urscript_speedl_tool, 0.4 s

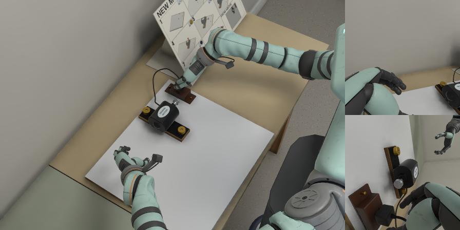R 27 1251 1023, -47 83 31, -56 0 -83, 26, tips 13 13 105, 13 66 106, 5 37 62. L -101 1183 702, 34 70 63, 88 0 -48, 50, tips 13 -8 104, 18 -70 105, 4 -71 105. Base. Camera 1336, 0 82 58, 100 0 0

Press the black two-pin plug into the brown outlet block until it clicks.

speedl(in_tool([-0.006, -0.004, -0.011, 0.00, 0.58, 0.00]), a=5) # right
rq_move(173) # right
set_thumb([0.000, 0.000, 0.000]) # right
set_index([0.000, 0.000, 0.000]) # right
set_middle([0.000, 0.000, 0.000]) # right
speedl(in_tool([0.000, 0.000, 0.000, 0.00, 0.00, 0.00]), a=5) # left
rq_move(95) # left
set_thumb([0.000, 0.000, 0.000]) # left
set_index([0.000, 0.000, 0.000]) # left
set_middle([0.000, 0.000, 0.000]) # left
set_base([0.000, 0.000, 0.000])
